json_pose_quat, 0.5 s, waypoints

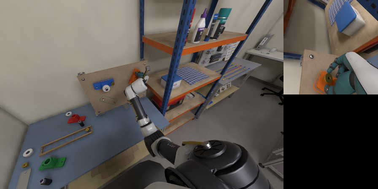R 636 -348 1181, 100 -1 0, -1 -87 -50, 16, tips 10 25 125, 20 68 126, 7 44 73, -9 40 66, -21 40 60. Base. Head -30 42. Camera 65 -45 1544, 64 -37 -67, -50 -87 0
{"arm": {"position": [0.636, -0.348, 1.181], "rotation": [0.179, -0.684, 0.185, -0.683], "gripper": 0.016, "thumb": [0.010, 0.025, 0.125], "index": [0.020, 0.068, 0.126], "middle": [0.007, 0.044, 0.073], "ring": [-0.009, 0.040, 0.066], "little": [-0.021, 0.040, 0.060]}, "base": [0.000, 0.000, 0.000], "head": [-0.521, 0.732]}

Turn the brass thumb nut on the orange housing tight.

{"arm": {"gripper": 0.000, "thumb": [0.005, 0.040, 0.124], "index": [0.026, 0.054, 0.124]}}
